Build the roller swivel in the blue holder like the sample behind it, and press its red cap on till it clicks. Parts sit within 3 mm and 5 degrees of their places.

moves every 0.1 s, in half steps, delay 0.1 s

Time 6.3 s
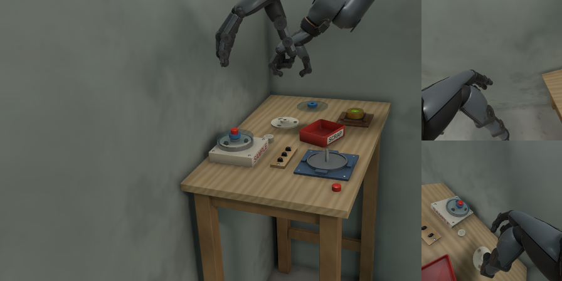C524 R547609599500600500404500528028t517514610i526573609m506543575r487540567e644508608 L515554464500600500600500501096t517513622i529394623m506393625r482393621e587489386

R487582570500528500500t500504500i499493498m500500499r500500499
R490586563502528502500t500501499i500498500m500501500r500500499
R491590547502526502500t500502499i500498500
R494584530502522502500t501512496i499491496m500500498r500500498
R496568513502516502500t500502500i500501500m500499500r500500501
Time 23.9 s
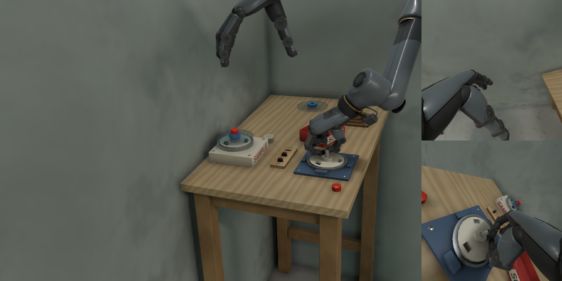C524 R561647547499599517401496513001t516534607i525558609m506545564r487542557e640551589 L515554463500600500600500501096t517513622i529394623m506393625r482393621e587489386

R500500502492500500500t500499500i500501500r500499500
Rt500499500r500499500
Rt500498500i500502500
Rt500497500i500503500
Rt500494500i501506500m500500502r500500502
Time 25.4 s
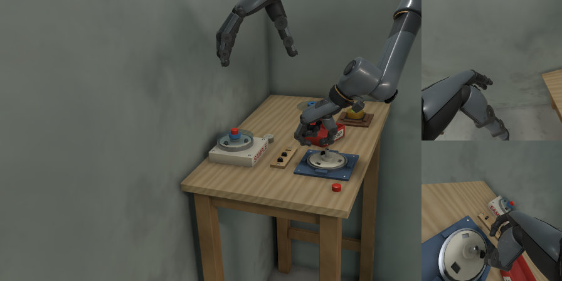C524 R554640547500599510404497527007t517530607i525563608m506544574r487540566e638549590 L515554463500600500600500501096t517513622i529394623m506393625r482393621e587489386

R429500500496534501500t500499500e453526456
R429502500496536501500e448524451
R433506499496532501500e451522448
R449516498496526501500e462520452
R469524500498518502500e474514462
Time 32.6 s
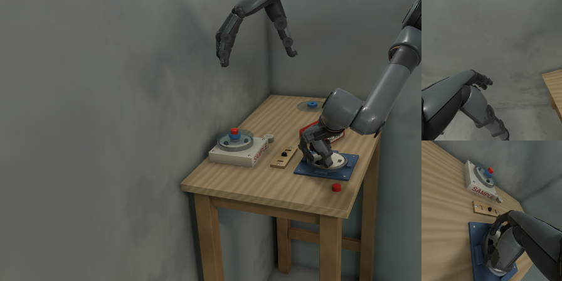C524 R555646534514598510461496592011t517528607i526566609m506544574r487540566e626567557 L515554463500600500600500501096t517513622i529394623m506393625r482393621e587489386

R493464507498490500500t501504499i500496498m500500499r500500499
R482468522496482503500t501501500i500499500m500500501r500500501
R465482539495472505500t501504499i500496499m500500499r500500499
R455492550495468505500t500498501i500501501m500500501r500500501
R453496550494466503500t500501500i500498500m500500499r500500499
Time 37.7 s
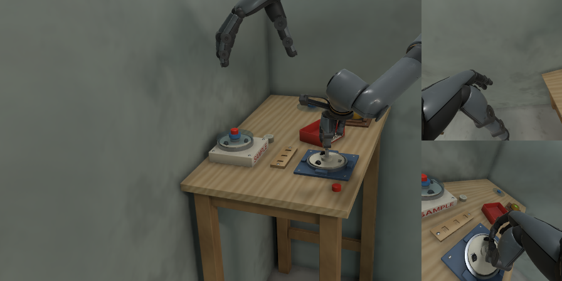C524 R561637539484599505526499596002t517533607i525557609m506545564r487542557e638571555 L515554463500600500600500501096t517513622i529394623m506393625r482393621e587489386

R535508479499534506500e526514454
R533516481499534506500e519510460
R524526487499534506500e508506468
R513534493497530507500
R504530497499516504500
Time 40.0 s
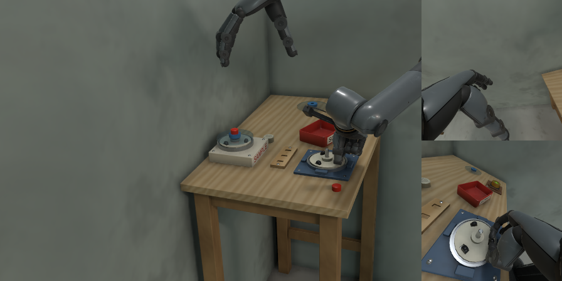C524 R570647534485599506559504580001t517533607i525557609m506545564r487542557e641574541 L515554463500600500600500501096t517513622i529394623m506393625r482393621e587489386

hold
hold
R500498502497500494500t501506498i499493496r500501499
R498498502496500491500t501502500i500498499r500501500
R498500500497500493500t500499500i500501500r500499500
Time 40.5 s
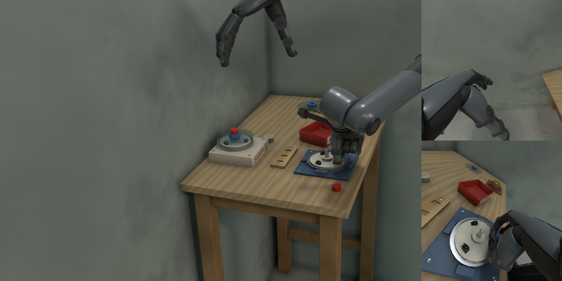C524 R570647534492600503559502580001t517533607i525557609m506545564r486542557e638574541 L515554463500600500600500501096t517513622i529394623m506393625r482393621e587489386

Rt500499500r500499501
Rt500498500i500502500
Rt500497500i500503500
Rt500494500i501507500m500500502r500500501
Rt500496500m500499506r500499505
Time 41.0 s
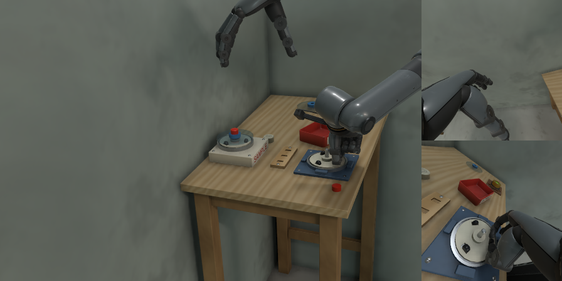C524 R570647534495600502560501580005t517531607i525560609m506545564r487542557e637574540 L515554463500600500600500501096t517513622i529394623m506393625r482393621e587489386

Rt501500500i500501500m500498507r500499505
R500494500t501497500i501504500m500499507r500499506
R500484500t501492500i501508499m500500505r500499505
R501468506500496500500m500501504
R503452514500490500500r500500502
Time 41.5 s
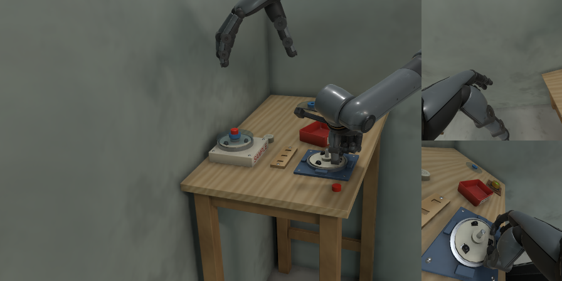C524 R569646534495600502559502580015t518524607i526568609m506543573r487540565e638574541 L515554463500600500600500501096t517513622i529394623m506393625r482393621e587489386

R502456542502484500500i500501500
R503476579502478498500e530496549
R503492601500472498500e536492560
R503498607500470498500e536486570
R505500609500468498500e535478577
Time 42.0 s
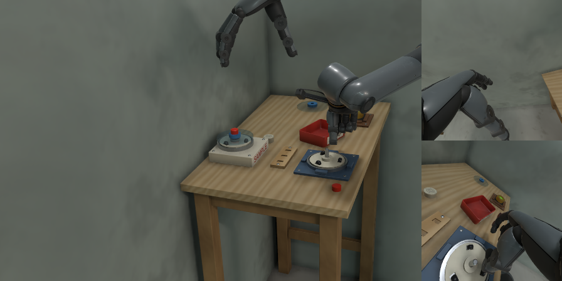C524 R570637550496600501544501590022t518520607i526572608m506544575r487540567e645573552 L515554463500600500600500501096t517513622i529394623m506393625r482393621e587489386

R505500609500466500500e536472579
R503500609500466500500e535468575
R503498607502466500500e534464571
R505498609502466500500e532458567
R505498609500464498500e531454563
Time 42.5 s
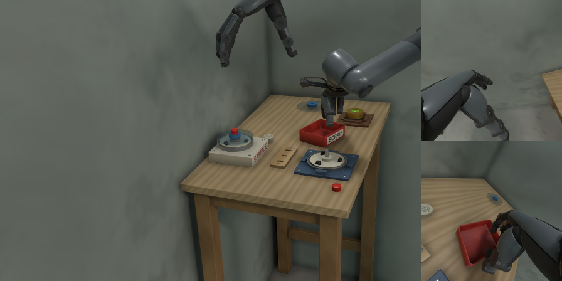C524 R571637580497600500514500599022t518520607i526572608m506544575r487540567e654565572 L515554463500600500600500501096t517513622i529394623m506393625r482393621e587489386

R503500609500464498500e526452558
R503500607500466500500e523452553
R503498607500466500500e517452548
R503498607500466500500e512452542
R505498609500468500500e505456538
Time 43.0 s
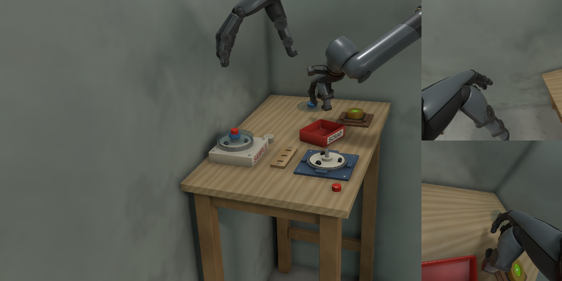C524 R572637610499600500480500598022t518520607i526572608m506544575r487540567e661552588 L515554463500600500600500501096t517513622i529394623m506393625r482393621e587489386

R505498609500468500500e498460533
R505500607502470500500e489466527
R502504602502472500500
R502512583500478500500
R501524555500484500500
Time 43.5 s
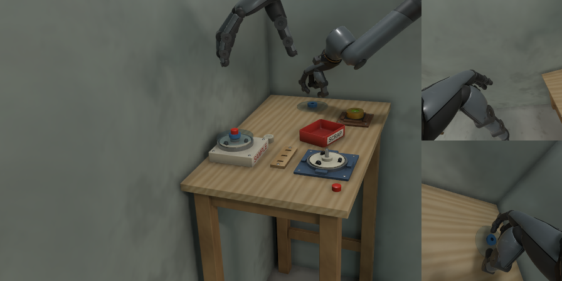C524 R573638640500600500452500588022t518520607i526572608m506544575r487540567e659542596 L515554463500600500600500501096t517513622i529394623m506393625r482393621e587489386

R501530528500490500500
R500524510
R500512502
hold
hold
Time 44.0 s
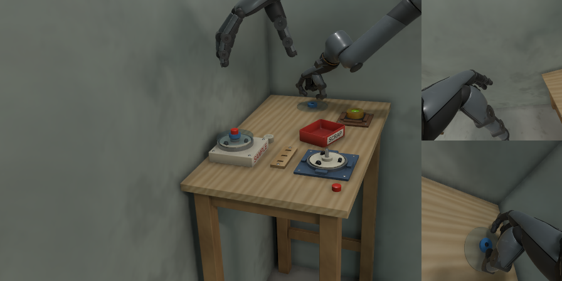C524 R573644648500600500445501583022t518520607i526572608m506544575r487540567e653545595 L515554463500600500600500501096t517513622i529394623m506393625r482393621e587489386

hold
hold
R500516502
R503530506
R503532506
R501528504t500503500i500498500
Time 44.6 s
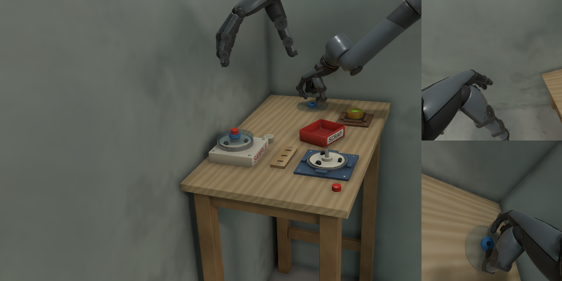C524 R573647648500600500445500583022t518520607i526572608m506544575r487540567e651547593 L515554463500600500600500501096t517513622i529394623m506393625r482393621e587489386

R500520500t500505500i500496500
R500510500i500496500
Rt500498500i500496500
R500502500t500499500i500499500
R500502500t500503499i500497499m500500498r500500498
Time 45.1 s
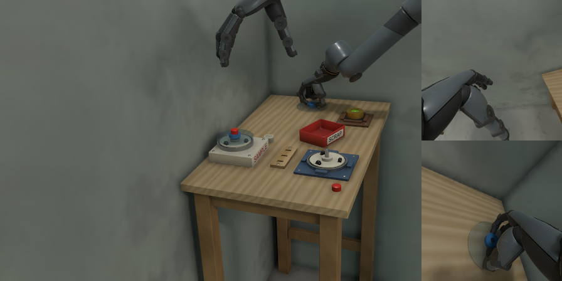C524 R573652649500600500445500583018t518522608i526569609m506544575r487540567e648550590 L515554463500600500600500501096t517513622i529394623m506393625r482393621e587489386

Rt501508498i500495498m500500497r500500497
Rm500500497r500500497
Rt500508498i499493498m500500497r500500497
Rm500500497r500500497
Rm500500497r500500497
R500498500m500500497r500500497
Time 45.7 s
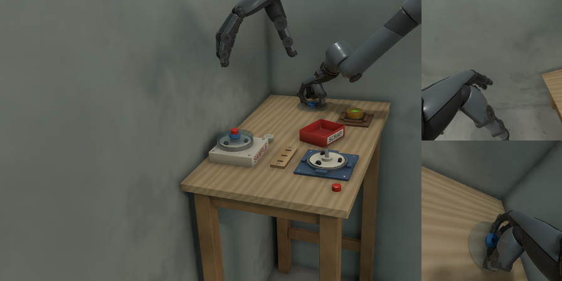C524 R573652649500600500445500583016t517524607i526568608m506544570r487540562e648550590 L515554463500600500600500501096t517513622i529394623m506393625r482393621e587489386

R500486500m500500497r500500497
R500468500
R501444496t502506498m500500497r500501498
R499428484e542446539
R495436452e543452530
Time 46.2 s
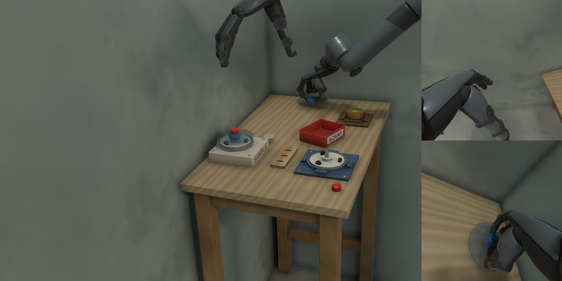C524 R573645649500600500445500583015t516524607i526568609m506544566r487541558e653546594 L515554464500600500600500501096t517513622i529394623m506393625r482393621e587489386

R492456420m500501498r500501499e540472515
R489476402e531492500
R488492396e519508492
R487500394e512518487
R489502394e509524484
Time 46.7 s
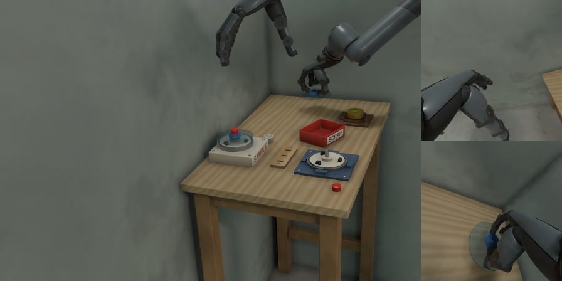C524 R571634628500600500445500584016t517524607i526568609m506545563r487542557e662540597 L515554463500600500600500501096t517513622i529394623m506393625r482393621e587489386

R490502396e504526481
R490502396e498528480
R488500394e495532476
R489500394e491534473
R489502394e488536472
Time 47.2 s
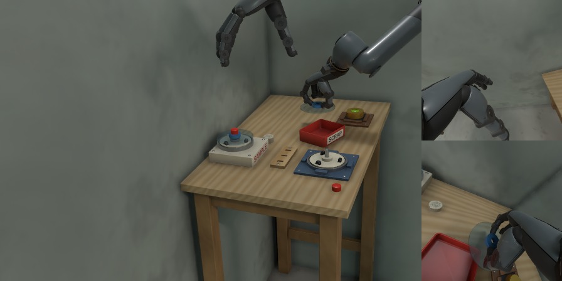C524 R568634599500600500445500584016t517524607i526568609m506545563r487542557e663548592 L515554463500600500600500501096t517513622i529394623m506393625r482393621e587489386

R488502394500498500500e484538469
R490500396e481538465
R490498396e478536461
R489502394e474538458
R487502394e471538455
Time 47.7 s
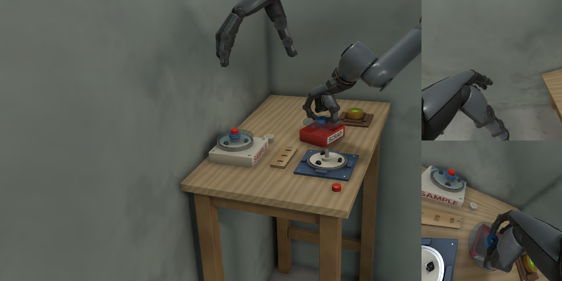C524 R565634567500600500445500583016t517524607i526568609m506545563r487542557e657560580 L515554463500600500600500501096t517513622i529394623m506393625r482393621e587489386

R488500398e470534453
R490500408e472530452
R494504426e476524460
R496508446
R498512470
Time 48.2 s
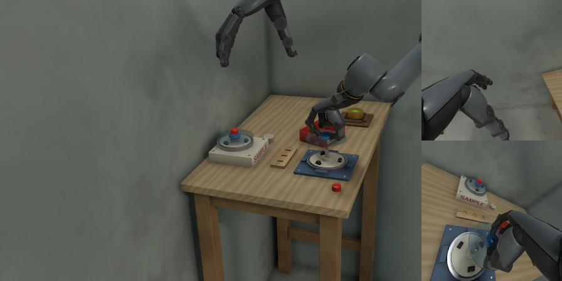C524 R562635543500600500445500583016t517524607i526568609m506545563r487542557e651567570 L515554463500600500600500501096t517513622i529394623m506393625r482393621e587489386

R500512490
R500508498
Rt502506499i499492497r500501500
hold
R500498500
